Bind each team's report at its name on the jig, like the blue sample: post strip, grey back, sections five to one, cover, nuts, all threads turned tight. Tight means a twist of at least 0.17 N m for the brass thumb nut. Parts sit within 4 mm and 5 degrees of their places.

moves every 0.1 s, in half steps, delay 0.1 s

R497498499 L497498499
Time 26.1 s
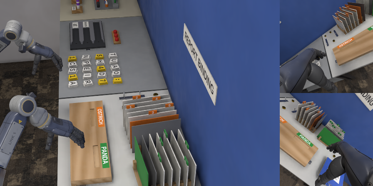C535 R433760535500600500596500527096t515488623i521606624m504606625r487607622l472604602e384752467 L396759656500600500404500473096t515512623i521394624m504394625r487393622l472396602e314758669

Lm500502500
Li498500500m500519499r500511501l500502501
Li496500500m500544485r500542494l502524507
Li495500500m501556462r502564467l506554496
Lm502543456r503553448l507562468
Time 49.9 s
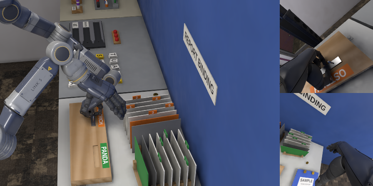C535 R473705514500600500599500489096t515488623i521606624m504606625r487607622l472604602e402696468 L444813640507600500599493512008t518470607i518439606m506455563r490457556l478458551e410721668

Lt499504500i499496500
Lt499505500i499495500
Lt499504500i498492502m500501505r500502503l500502504
Li498492502m500501506r500503504l500501503
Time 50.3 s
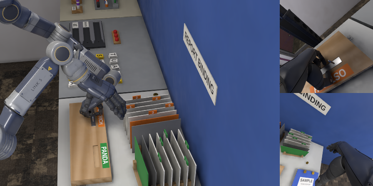C535 R473705514500600500599500489096t515488623i521606624m504606625r487607622l472604602e402696468 L445813640507600500599493512013t518474607i518437606m506455563r490457556l478458551e410721668

Lt500501499i499492502m500500506r500501505l501502506
Li499493502m500500506r500501503l501500503
Li499494502m500500506l500500503
Li499495503r500500502l500500502
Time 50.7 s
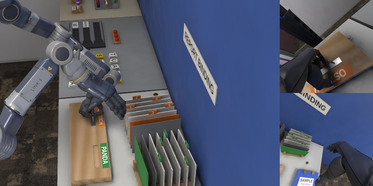C535 R473705514500600500599500489096t515488623i521606624m504606625r487607622l472604602e401696468 L445813640507600500599493512018t518476606i517430606m506456569r490459561l478460556e410721668

L496500502t499500500r500500502
hold
L496498500i499497502r500500502l501500501
L497494499i499498502r500500502
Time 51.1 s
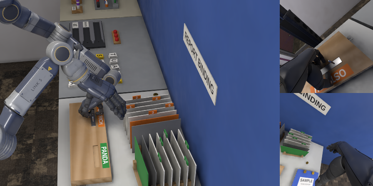C535 R473705514500600500599500489096t515488623i521606624m504606625r487607622l472604602e401696468 L445813640507600500599493512019t517476606i517429607m506456574r490460563l478460558e410721668

L498488501r500500502
L498476501i500501501l500501501
L498462501i500503499r500500501
L498452501
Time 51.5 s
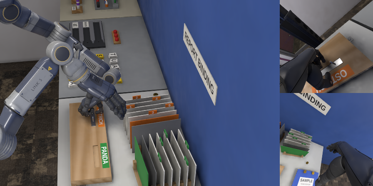C535 R473705514500600500599500489096t515488623i521606624m504606625r487607622l472604602e402696468 L444810640507600500599493512020t517476606i516427609m506456574r490460565l479460559e409721670

L498450501i500503498
L497466499
L498488501
hold
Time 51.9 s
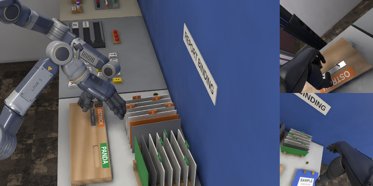C535 R473705514500600500599500489096t515488623i521606624m504606625r487607622l472604602e402696468 L444801640507600500599493512018t517476606i517430608m506456574r490460566l478461560e408718674

hold
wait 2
Lt500500501i500499502m500500501
Lt501505509i500492511m499500512
Lt502518517i501478517m498489533
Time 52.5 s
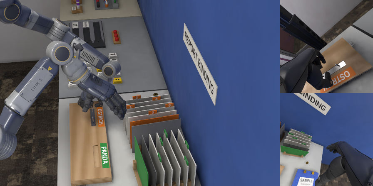C535 R473705514500600500599500489096t515488623i521606624m504606625r487607622l472604602e402696468 L444801640507600500599493512018t517476606i517430608m506456574r490460566l478461560e408718674

Lt499530516i504469514m499459547
Lt498531508i506474506m500445539
Lt498519501i506486500m502450519
Lt499509498m502471503
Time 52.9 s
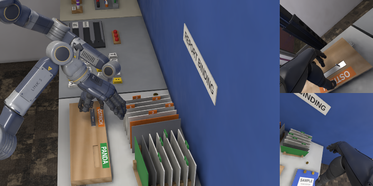C535 R473705514500600500599500489096t515488623i521606624m504606625r487607622l472604602e402696468 L444801640507600500599493512077t516503625i520399625m505423622r490460566l478461560e408718674

Lm501487499
Lm500495499
Li500499500
hold
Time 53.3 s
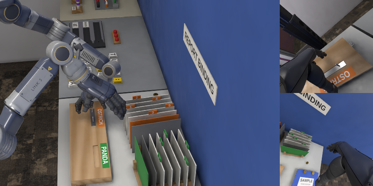C535 R473705514500600500599500489096t515488623i521606624m504606625r487607622l472604602e402696468 L444801640507600500599493512096t516512623i523394624m506394625r490460566l478461560e408718674

hold
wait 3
L505484493500492496500t499494502i500503501m500503500
L516470483501482488500t499483502i500511501m500511500e499490512
L527456473501470484500i500512500m500512500
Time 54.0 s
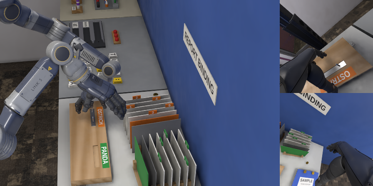C535 R473705514500600500599500489096t515488623i521606624m504606625r487607622l472604602e402696468 L445799640508600501599492515096t515512623i523396625m506394625r490460566l478461560e407718674

L533446464499462480500t500488500i500510499m500512500
L539442457498458479500t500492499i501509499m500512500
L541442451496456478500t500490499i501512500m500512500
L545446447494456478500t500487500i500513500m500512500
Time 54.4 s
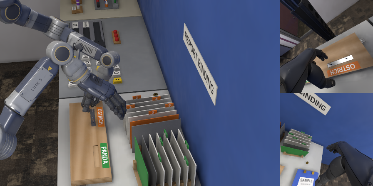C535 R473705514500600500599500489096t515488623i521606624m504606625r487607622l472604602e402696468 L453789632521598505589479540070t515494625i523410625m506409625r490460566l478461560e406717677

L548448443492456479500t500488500i500513500m500512500
L553452441490456480500t500490500i500512500m500512500
L559458442489456481500t500491500i500512500m500512500e519502484
L565462442487458482500t500491500i500512500m500512500e526500481
